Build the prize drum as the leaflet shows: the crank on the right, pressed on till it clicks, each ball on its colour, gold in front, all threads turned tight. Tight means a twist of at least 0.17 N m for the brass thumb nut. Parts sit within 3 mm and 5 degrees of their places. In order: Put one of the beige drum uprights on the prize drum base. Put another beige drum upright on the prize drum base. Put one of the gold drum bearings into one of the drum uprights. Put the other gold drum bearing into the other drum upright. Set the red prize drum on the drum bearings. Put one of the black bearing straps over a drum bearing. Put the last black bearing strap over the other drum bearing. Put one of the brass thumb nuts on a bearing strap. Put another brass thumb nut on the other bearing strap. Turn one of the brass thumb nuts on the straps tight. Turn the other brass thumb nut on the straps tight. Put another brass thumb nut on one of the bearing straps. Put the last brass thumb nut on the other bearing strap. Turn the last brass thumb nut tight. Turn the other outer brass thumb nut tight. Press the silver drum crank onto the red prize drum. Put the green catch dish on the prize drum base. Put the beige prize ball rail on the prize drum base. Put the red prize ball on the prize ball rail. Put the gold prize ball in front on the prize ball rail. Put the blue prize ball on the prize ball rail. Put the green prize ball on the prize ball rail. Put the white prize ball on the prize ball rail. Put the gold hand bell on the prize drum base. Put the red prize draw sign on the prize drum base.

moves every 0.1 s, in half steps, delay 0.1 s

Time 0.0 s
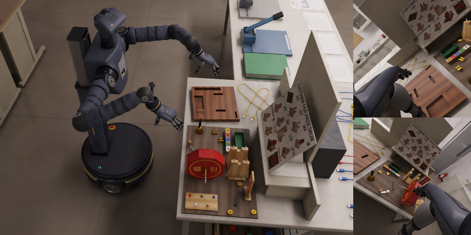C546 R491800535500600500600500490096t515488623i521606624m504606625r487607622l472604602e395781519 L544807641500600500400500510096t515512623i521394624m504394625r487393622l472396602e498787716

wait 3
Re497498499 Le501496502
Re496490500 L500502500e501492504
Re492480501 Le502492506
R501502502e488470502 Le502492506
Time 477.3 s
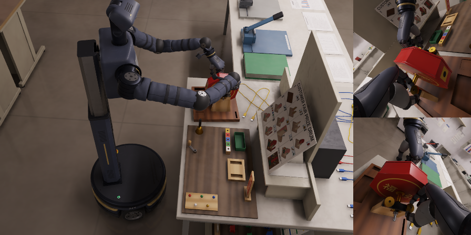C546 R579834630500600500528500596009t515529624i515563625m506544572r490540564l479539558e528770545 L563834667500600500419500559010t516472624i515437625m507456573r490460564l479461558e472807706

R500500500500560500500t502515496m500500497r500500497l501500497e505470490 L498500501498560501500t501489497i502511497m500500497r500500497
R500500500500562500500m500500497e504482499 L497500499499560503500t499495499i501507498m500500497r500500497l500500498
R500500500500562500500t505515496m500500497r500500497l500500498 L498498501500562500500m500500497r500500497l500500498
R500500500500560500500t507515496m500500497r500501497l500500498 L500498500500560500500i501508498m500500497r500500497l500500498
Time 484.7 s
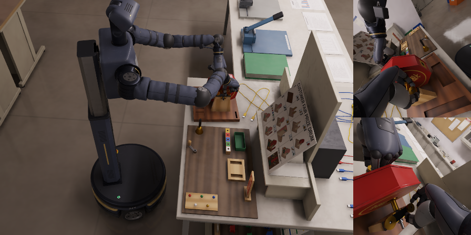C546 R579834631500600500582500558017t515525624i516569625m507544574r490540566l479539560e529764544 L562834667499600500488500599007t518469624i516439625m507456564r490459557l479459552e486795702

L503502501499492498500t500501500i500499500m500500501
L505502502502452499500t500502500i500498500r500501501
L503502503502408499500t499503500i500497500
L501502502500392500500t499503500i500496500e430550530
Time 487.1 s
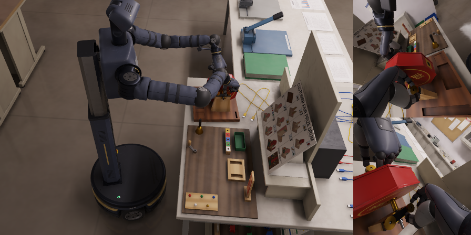C546 R579834630500600500582500558017t515525624i516569625m507544574r490540566l479539560e529764544 L563834667500600500470500595010t519471624i515437625m506456567r491460559l479460553e482798705

L498500501500504500500t495488497i502512497m500500497l500499498
Lt495487496i502513496m500499498
L503500501t497486496i502514496m500499498r500499499
Lt498488497i502513496
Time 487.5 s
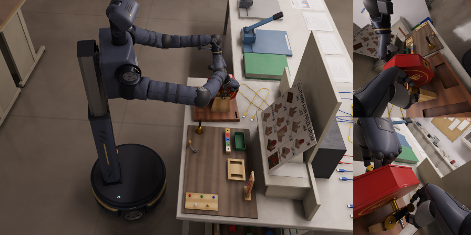C546 R579834631500600500582500558017t515525624i516569625m507544574r490540566l479539560e529764544 L562834667500600500474500597009t516470624i515438625m507455564r490459557l478459551e483797704

Lt499495499i501505499m500501500
L503500501502496499500t500501500i500499500m500501501r500501501
L503502501502462499500t500502500i500498500
L503502501500418500500t500503500i500497500
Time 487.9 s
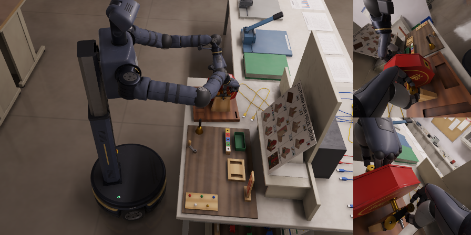C546 R579834630500600500582500558017t515525624i516569625m507544574r490540566l479539560e529764544 L562834667500600501470499595011t517472624i516437625m507456564r490459557l478459551e483797704

L501502502499396498500t499503500i500497500e438558510
L498500501499392498500
L500498500499420498500t499501500i500497500m500500504r500500502l500501503e469538486
L502496499501464497500m500500506
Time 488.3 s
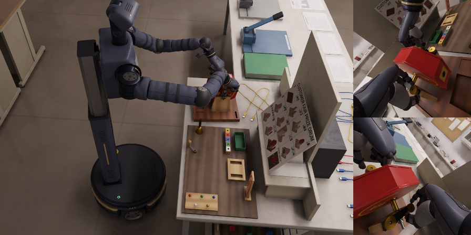C546 R579834631500600500582500558017t515525624i516569625m507544574r490540566l479539560e529764544 L562834667500600500413500550016t517475624i516433626m507456564r490460558l478459551e472807707

Lt499500500i499499500m500500506
Lm500500505r500500502l500500502
L498502501500500500500t499500500m500500502
L498500501t499495500i500506500m500500504r500500506l501501505
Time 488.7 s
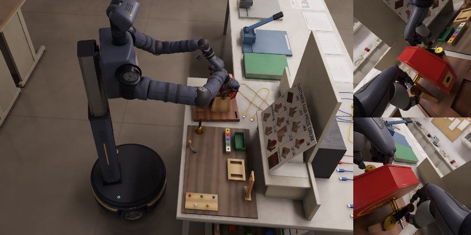C546 R579834631500600500582500558017t515525624i516569625m507544574r490540566l479539560e529764544 L563834667501600500409500542016t516475624i515431626m507456571r490460561l478460555e470809705

L500500500501500502500
Lt500495500i501506500
L502500499500502500500t500500499i501507500
Lt500495499i500505499
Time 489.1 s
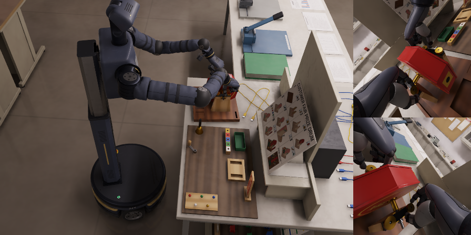C546 R579834630500600500582500558017t515525624i516569625m507544574r490540566l479539560e529764544 L563834667500600500409500542012t515473625i515436626m507456574r490460566l479461559e471809705

L500502500t501488497i501510497m500500497r500500498l500500498
L498502501500510500500t501481495i502515494r500500497
L498502501501534502500m500500497l501500497
L498500501501554502500t501482495i503516495m500500497r500500497
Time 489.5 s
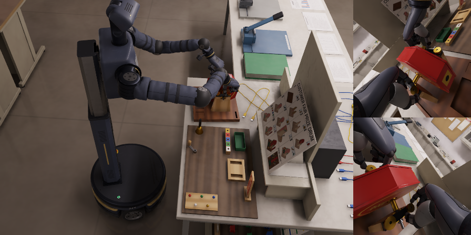C546 R579834630500600500582500558017t515525624i516569625m507544574r490540566l479539560e529764544 L563834667500600500413500548010t516472624i515437626m507456572r490460564l479461558e471809706

L498500501498562501500t500487497i502513496m500500497r500500497l501499498
L499500498498564501500t499491498i501510497m500500497l500500498
L499500498500564500500i502511497m500500497r500500497l500500498
L500500500500554500500t498490498m500500497l500500498
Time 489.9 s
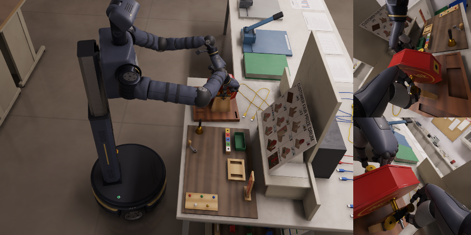C546 R579834631500600500582500558017t515525624i516569625m507544574r490540566l479539560e529764544 L562834667499600500444500583009t517470624i515437625m507456568r490460561l479460555e476804706

L500500500500530500500t497490497m500500497r500499497l500499498
Lt496488497i502513496m500500497l500499498
Lt495486496i502515495m500500497l500499498
Lt496485495i503516494m500499498r499499498
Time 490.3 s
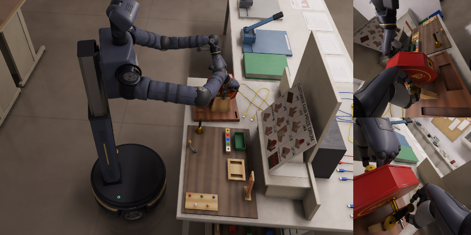C546 R579834631500600500582500558017t515525624i516569625m507544574r490540566l479539560e529764544 L563834667500600500461500592009t519470625i515437626m507456565r490459558l479459552e480800704

Lt497491497i502510497r500499499
Lt499499500i500502500m500500501r500500501l500500501
R500500500500492500500 L500500500500492500500t500501500i500499500
R498500501500468500500e499494492 L500500500500472500500t500503500i500497500
R500500500500446500500 L500500500500454500500t500504500i500496500
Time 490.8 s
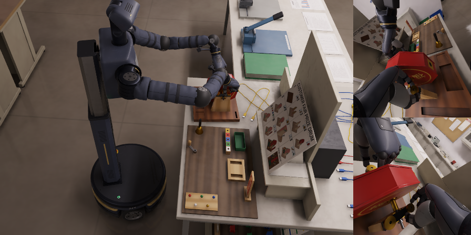C546 R579834631500600500580500560017t515525624i516569625m507544574r490540566l479539560e529764544 L563834667500600500458500591011t519471625i515436626m507456564r490459558l478459552e480801705

R500498500500440500500 L500500500500448500500t500504500i500496500
R500498500500440500500 L500500500499460498500t499502500i500497500m500501503r500500502l501501502
R500500500500438500500 L500498500499480498500t498501500m499500506r500500503l501502503
R498500501502438499500 Lt497500500m499500506r500500504l500501502
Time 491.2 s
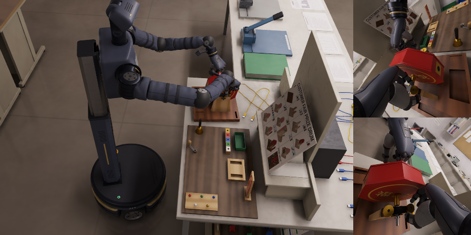C546 R579834631500600499548501587017t515525624i516569625m507544574r490540566l479539560e528766543 L563834667500600500431500572017t519475625i515432626m507456565r490459558l478459553e474805707

R498500501502438499500e494548530 Lm499500506r500500504l500500502
R500500500500458500500 Lm500501504l500500502
R498502501500484500500 Lm500500502
Lt499500500m500500502r500500502l500500502
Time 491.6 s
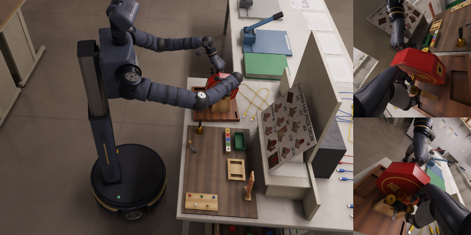C546 R579834631500600500510500600017t515525624i516569625m507544574r490540566l479539560e527774548 L563834667500600500429500570017t516476625i515431626m506457572r490459563l479460556e474805707

hold
Ll500500502
Lr500501501
R502500499
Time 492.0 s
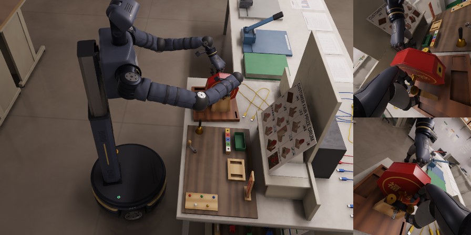C546 R578834631500600500508500600017t515525624i516569625m507544574r490540566l479539560e527774548 L563834667500600500429500570017t515476625i515431626m506457574r490459565l478460559e474805707

R504500499 L500502500
R502500499
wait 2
Rt500505500i499495500 Lt500494500i500506500
R499500498 L499500498500502500500
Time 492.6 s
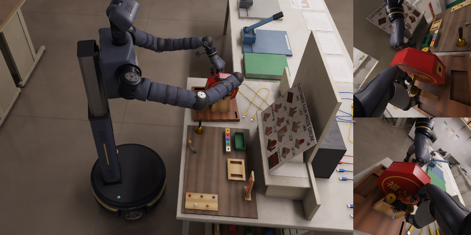C546 R579834631500600500508500600017t515525624i516569625m507544574r490540566l479539560e527774549 L563835667500600500429500570017t515476625i515431626m506457574r490460566l478461559e474805707

Rt500501500i500495500 Lt500494500i500506500
R500500500500502500500t500498500i501494500 Lt500500499i500507500
Rt501506499i501494499l500500499 Li500505500
Rt502517495i502486495m500500497r500500498l500500498 L500500500500502500500t501489497i501510497m500500499r500500499
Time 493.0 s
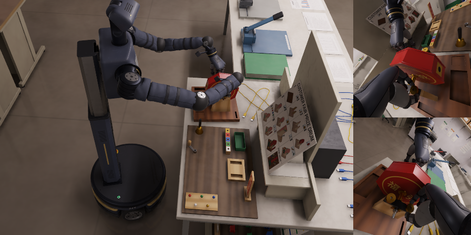C546 R579834631500600500509500600013t515526624i515564626m507544574r490540566l479539560e527774549 L563835667500600500429500571011t515472625i515436626m506457574r490460566l478461559e474805707

Rt502525492i503480492r500500497l501500497 Lt502478494i503518493m500500497r500500497l501500498
R499500498500504500500t502523493m500500497 L498498501501504502500t503471490i505524489
R500498500500520500500i504480492m500500497r500500497l501501497 L498498501500522500500m500500497r500500497l501500497
R500498500500536500500t503523493i504479492m500500497r500500497 L500498500500542500500t503478493i502522491m500500497r500500497
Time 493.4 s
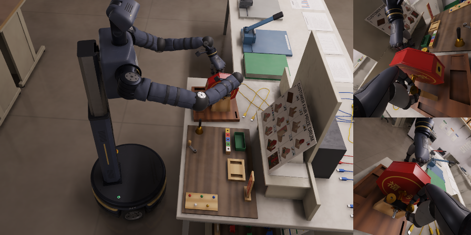C546 R579834630500600500510500599010t514528624i515562625m507544571r490540563l479539557e527774548 L562835667500600500431500572008t515470624i517438626m506457572r490460564l479460558e474805707

R502500499500546500500m500500497l501500498 L500498500500550500500t502475491i496523489m500500497l500500498
R503500501500548500500t504523492m500500497r500500497l500500498 L503500501500550500500t506477492i496522490m500500497r500500497l500500498
R504500500500548500500t503520494i501481493m500500497l500500498 L504500500500532500500i501522490m500500497l500499498
R504500500500546500500t504512497i500489496m500500497r500501497l500500498 Lt506476491i503521491m500500497r500500497l500499498
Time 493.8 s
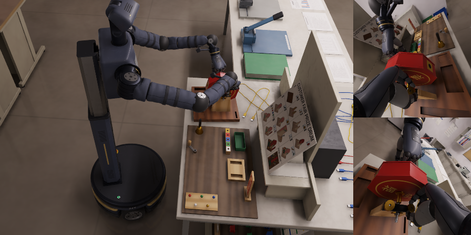C546 R579834630500600500541500591008t514530624i517561625m507544568r490540560l479539555e528771543 L562834667500600500459500591004t514468624i517441625m506457568r491460561l479460555e480800705

R502500499500530500500t505510497i500491497m500500497l500501498 L503502501t501479492i498517492m500500497r499499498l500499498
Rt507514496i501489496m500500497r500501498 L503502501500500500500t500484493i496512494m500500497l500499498
Rt506517495i502487496m500501498r500501499 L502502499i496511495m500499498r500499499l500499498
Rt501514495i502488495l500501499 Lt498503503i491493504m500500510r500500508l500502507
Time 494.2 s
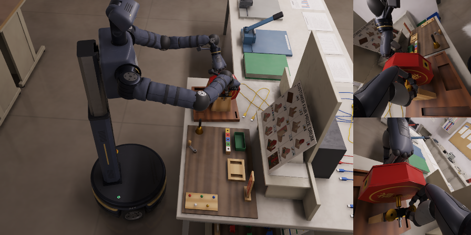C546 R579834631500600500560500580002t517534623i516557624m507544564r490541557l479540552e528768542 L562834667500600500464500593000t517458621i525452622m506457564r490460558l479459552e481800704

Rt499512496i502489496 Lt498506503i491492504m500500508r500501506l500502505
Rt498500500i499500500m500500501l500500501 Lt498518503i492483503
Rt498492503i499507503m500499503r500499502l500499502 Lt499517501i497483501m500500503r500500502l500500502
R502502499498484501500t498490503i499509502 L505504502500488500500t500511500i497481500r500500502
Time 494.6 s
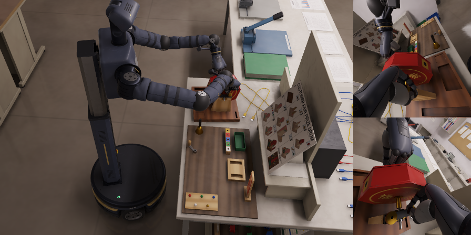C546 R579834631500600500560500580000t520543620i517551622m507545563r490542557l478541551e528768542 L562834667500600500464500593000t515464624i518446625m506457572r490460564l478461557e481800704

R501504502498458501500t499489502i499509501 L504504500500472500500i496484500m500500502
R502502499498440501500t498491501i499507500r500500501 L501502502500462500500i498496500l501500501
R500502496500444500500t497492501 L500500500500464500500i500502500
R499502498500470500500t495490502i500505501 L499498498500480500500i501505500
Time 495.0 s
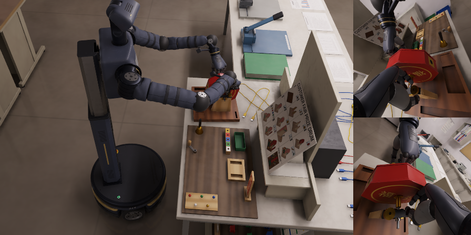C546 R579834631500600499537501593000t523538621i516559623m507544566r490541559l478540553e528771544 L563834668500600500448500586019t515475624i514426625m506457574r490460565l478461559e478802706

R499504498500490500500t493488503i500505501
Rt492486503i500505501
Rt491486503i500505501
Rt493493500i500501500
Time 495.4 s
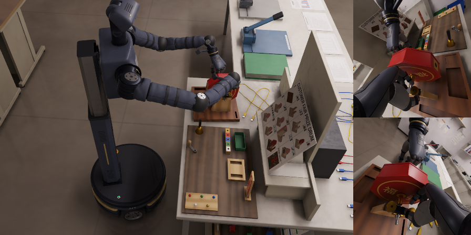C546 R579834630500600500524500597010t520529623i516564624m507544566r490541559l478540553e527773545 L562834667500600500441500581017t515475624i515430625m506457574r490460566l479461559e476803706

Rt495498500
Rt497503501i499504501m499499509r500499507l501499506 L500500500t500498500i500502500
Rt501505501 Lt500496500i500504500
R500500500t502506500
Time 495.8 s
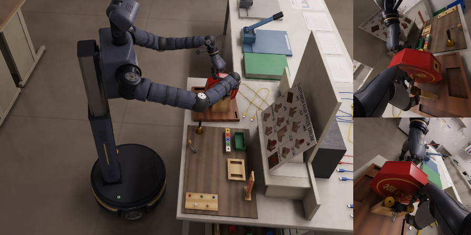C546 R579834630500600500524500597017t513523624i516566624m507543568r490540561l478540555e527773545 L563834667500600500441500581016t515475624i515431625m506457574r490460566l479461559e476803706

R500500500498502501500t502507499m500501502 L499500498502502499500t500499500i500504500
Rt501506500 Lt500502500i500504500
Rt501506499i500494499m500501499 Li500504500
Rt502514496i502486496m500500497r500501498l500501498 L500500500i500504500
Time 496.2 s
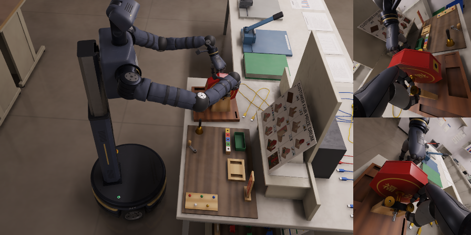C546 R579834630500600499525501597013t514529625i515569625m506543574r490540566l479539559e527773546 L563834667500600501442500581012t515474624i516436625m506457574r490460566l479461559e476803706

Rt503521492i503478493m500500497r500500497l501500497 L500500500500502500500i500505500
R501500502500504500500t503523491i504477492m500500497l501500497 L500500500500504500500i500505500
R499498503502518499500t502523491m500500497r500500497l501500498 L501500502500520500500t501491499i501507498m500500499
R500498500502534499500m500500497r500500497l500500498 L499500503498540501500t501481495i502515494m500500497r500499498l500500498
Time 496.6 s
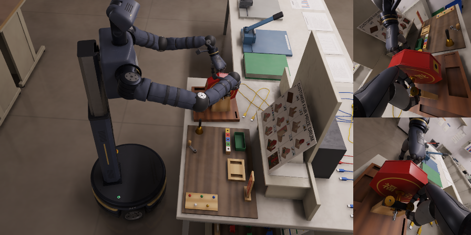C546 R579834630500600499526501597008t516532624i516565625m506544571r491540563l479539557e527773546 L563834667500600501443500582013t515476624i516440626m506457574r490460566l479461559e477803706

R500498500500544500500i502477492m500500497l500500498e503472484 L498500501498550501500t502472491i504523489r500500497
R500498500500548500500m500500497r500500497l500500498 L499500498500550500500t500475491m500500497l501500497
R502498499500548500500 L499500498500534500500t498475492i503526489m500500497r500500497
R502496499500546500500t507524491i504480492m500500497r499500497l500501498 Li498523489m500500497r500500497l501499498
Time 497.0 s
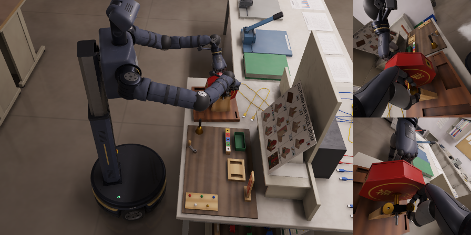C546 R579834631500600500554500584007t512532624i515564624m506544567r491540560l479539554e528768543 L562835667500600500473500596007t518471624i522442625m506457571r490460563l479461557e483798703

R503496501500532500500 Lt501481493i498516492m500500497l500500498
Lt502481493i500518491m500500497r500500497l500500498
Rt510524491i501481493m500501498r500501499l500501499 L506506504i503517492m500500497l500500498
Lm500500497r500499497l500499498
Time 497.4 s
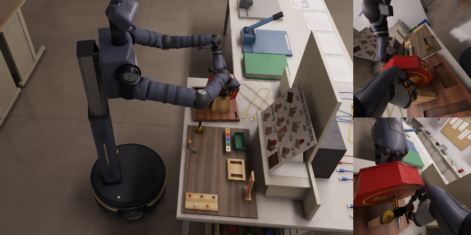C546 R579834630500600500571500570006t510532623i518563624m506544564r490540558l479540552e528767543 L562834667500600500479500598000t515464622i517448623m506456567r490460560l479461554e484797703

Lm500500497l500499498
R501498502t511524491r500502499l500501499 Lm500499498
Rt506514496i500489496r500501500 Lt500484494i501515493
Rt500501500i500499500r500499500l500499500 Lt499493497i499504497m500500504r500500503l500500502
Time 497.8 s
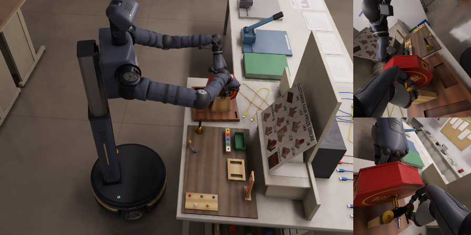C546 R579834630500600500571500570007t511532623i518563625m506545563r490541557l478541551e528767543 L562834667500600500479501598000t518464623i519449623m506456564r490459557l479460552e484797702

Rt499499500i500501500l500499501 Lt498506501i498489502m500500507r500501504l501501506
Rt500498500i501502500r500499500 Lt499511501i498482502m500501505r500500508l500501505
Rt501497500i501503500 Lt498513502i497481503m500502505
Lt498511501i498484501m500501504l500500502
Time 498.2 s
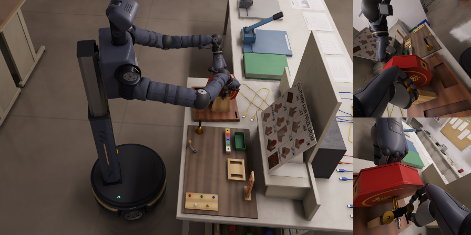C546 R579834631500600500571500570011t510529624i517565625m506545563r490540557l478541552e528766543 L562834667500600500479500598005t517469623i517441624m506456569r491460562l479460557e484797702

Ri500501500 Lt499504500i499496500
Ri499498500 Lt500499500i500501500l500500502
Ri500497500 Li500504500m500499501
Ri500498500 Lm500499501
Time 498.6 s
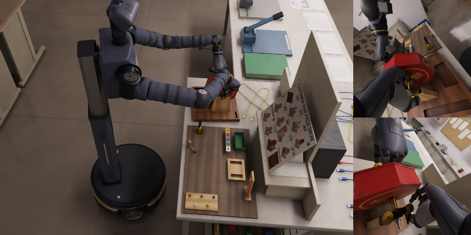C546 R579834631500600500571500570014t511527624i518567625m506545563r490540557l478541552e528766543 L563834667500600500479500598020t515478624i515428625m506457573r490459566l479461559e485797702

Rt501498500i499501500m500499503r500500502l501500502
hold
Rt501498500m500499503
Rt502499500i499502500m500500505r500500502l501498503
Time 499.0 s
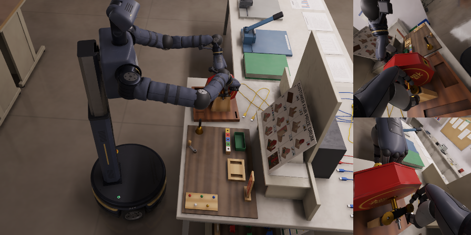C546 R579834631500600500571500570014t511526624i517566625m506544565r490540559l478541553e528766543 L563835667500600500479500598017t515476624i515430625m506457574r490459566l478461559e484797702

Rt503499500m500500506l500499504
R497500499i499502500m500500506r500501504l500499504
Rm500500502r500501504l500500503
Rm500500502r500500504
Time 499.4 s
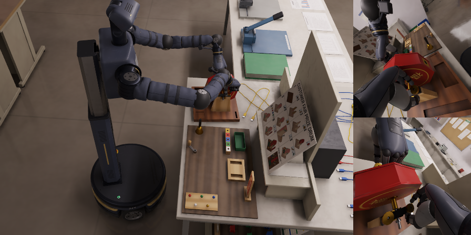C546 R579834631500600500571500570016t514525624i516568625m506543571r490540561l478539557e528766543 L563834667500600500479500598017t515476624i515430625m506457574r490459566l478461559e484797702

Rm500500502l500500501
Rr500500502l500500501
Lt500501500
Lt500496499i501505499
L500500500500498500500t500499500i500501500
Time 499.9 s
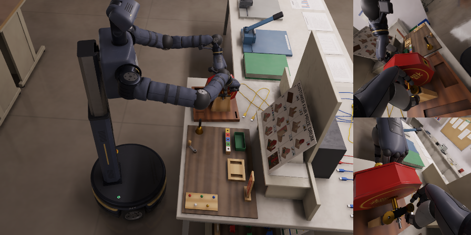C546 R579834630500600500571500570017t514524624i516569625m506543574r490541566l478539559e528766543 L563834667500600500479500598017t515476624i515431625m506457574r490459566l478461559e484797702

L499500498501472502500t500494499i500506499m500500499
L499500498503442501500t500501501i500498501m500500501
R498500501 L497500499502428499500i500498500m500500501
L497500499499428498500t500503501
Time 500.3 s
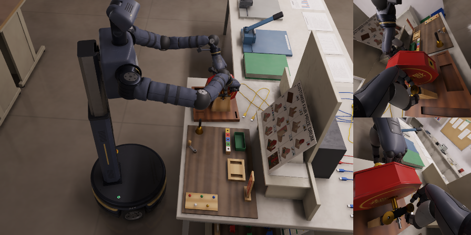C546 R579834630500600500571501570017t514524624i516569625m506543574r490541566l478539560e528766543 L563835667499600501452499587014t515474624i515433625m507457574r490459566l478461559e480800705

L499500498499454498500t500501500
L500500500499484498500
hold
hold
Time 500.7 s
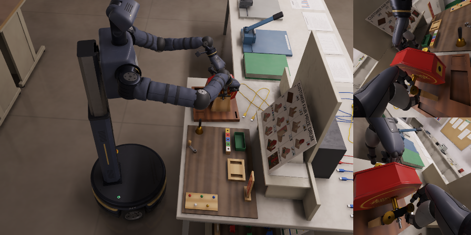C546 R579834630500600500571500570017t514524624i516569625m506543574r490541566l478539560e528766543 L563835667500600500429500571016t515475624i515431625m507456575r490459566l478461559e474805707

Lt500496500i499502500
L499500498501500502500t500494500i500503500
L501500497i500504500
Lt500500499i500504500
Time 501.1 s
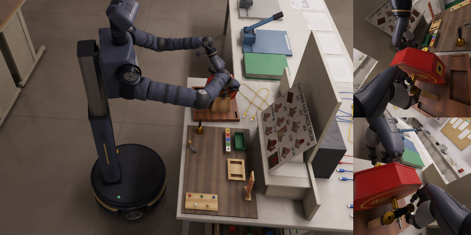C546 R579834631500600500571500570017t514524624i516569625m506543574r490541566l478539560e528766543 L563835667500600501429499571012t515472625i515433625m507456575r490459566l478461559e474805707

L502500499498502501500t500500499i500504500
Li500504500
L500498500t500501500i500504500
L500498500502504499500i500501500
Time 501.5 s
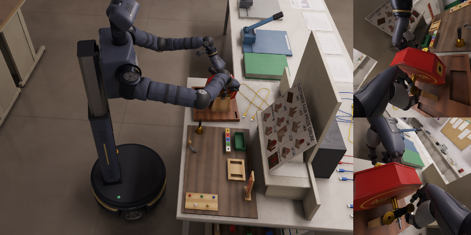C546 R579834631500600500571500570017t514524624i516569625m506543574r490541566l478539560e528766543 L563835667499600500430500571012t515474624i515437625m507456575r490459566l478461559e474804707

L497498499502522499500t501490498i501508497m500500498r500500499l501500499
L497500499500542500500t502480495i503517494m500500497r500500497l501500497
L498500501498552501500t502474491i504523490m500500497
L497498499498550501500m500500497r500500497
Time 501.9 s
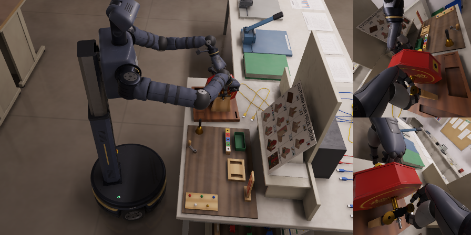C546 R579834631500600500571500570017t514524624i516569625m506543574r490541566l478539560e528766543 L563835667500600500451500587009t517471624i515439625m507456572r491460563l479460557e479801706

L497498499500530500500i505524490m500500497r499500497l500500498
L497498499500510500500t498477492m500500497l500500498
Lt496477492m500500497r500500497l500499498
hold
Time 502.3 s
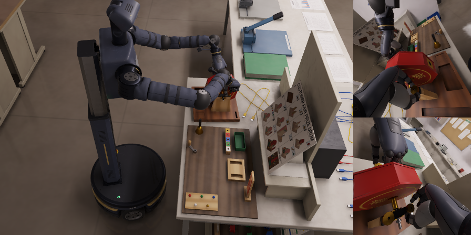C546 R579834631500600500571501570017t514524624i516569625m506543574r490541566l478539560e528766543 L563834667500600500463500593008t520470624i515438625m507456569r490460561l479460555e481799705

Lm500500497r500499497l500499498
Lt497486496i503515495m500500499r500500499l500500499
Lt499498499i500503499m500500501r500500501l500500501
Lt500501500i500499500
Lt500502500i500498500
Lt500503500i500497500
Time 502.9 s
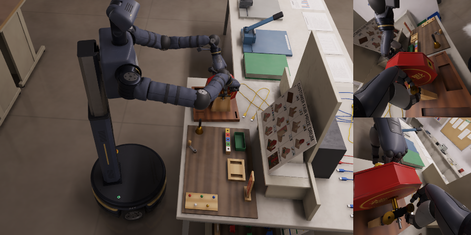C546 R579834631500600500571500570017t514524624i516569625m506543574r490541566l478539560e528766543 L562834667499600500463500593012t519473624i515436625m507456568r490459560l478459554e481799705

Lt500503500i500497500
Lt500503500
Lt499501500i500497500m500500502r500500502l500501502
Lt497500500m500501503l501502503
Lm500501504
